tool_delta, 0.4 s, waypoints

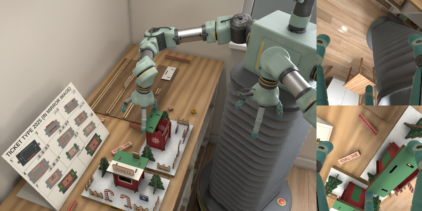R -71 897 927, -11 99 4, 94 12 -33, 142, tips 0 -77 147, 69 39 146, -69 39 146. L 347 736 752, 0 100 0, -65 0 76, 142, tips 0 82 147, 71 -41 147, -71 -41 147. Base. Camera 1053, 0 67 74, 100 0 0

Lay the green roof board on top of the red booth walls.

R501502505494499500485t500500500i476496504m523496504 L500500500 B500500500
